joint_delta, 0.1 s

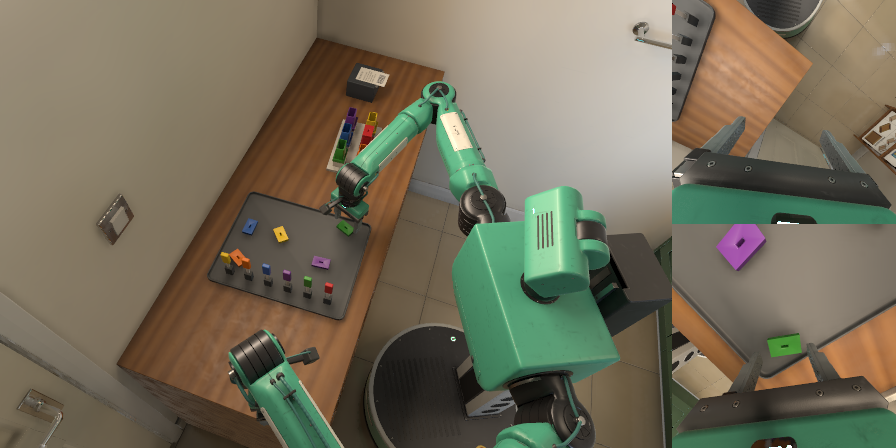R joints 77 90 -86 133 -96 83 1, 372 -414 872, -1 0 -100, 67 -74 -1, 66. L joints 109 29 -92 87 106 -97 60, 618 117 1092, 0 0 -100, 0 100 0, 110. Torso joints 572. Base. Camera 558 349 2052, -11 -54 -84, -99 11 6

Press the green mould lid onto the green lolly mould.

R493500495499491489500500 B500500500
